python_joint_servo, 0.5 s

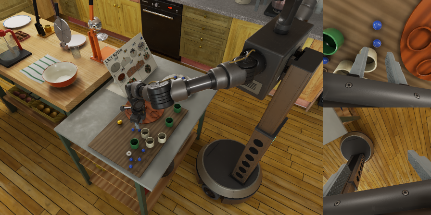R joints 3 136 19 129 -69 46 145, 323 -416 500, 0 0 -100, 0 -100 0, 110. L joints 84 66 -115 82 -59 2 -49, 450 568 81, 0 0 -100, 39 -92 0, 33. Torso joints 872. Base. Camera -201 1068 1138, 46 -49 -75, -73 -68 0
right.servo_j([0.047, 2.371, 0.326, 2.255, -1.204, 0.810, 2.534])
right.gripper.move(0.110)
left.servo_j([1.464, 1.148, -2.006, 1.435, -1.034, 0.028, -0.861])
left.gripper.move(0.033)
torso.move(0.872)
base.move(0.000, 0.000, 0.000)

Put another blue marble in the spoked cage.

right.servo_j([0.046, 2.372, 0.326, 2.254, -1.204, 0.811, 2.534])
left.servo_j([1.444, 1.141, -2.008, 1.421, -1.014, 0.026, -0.866])
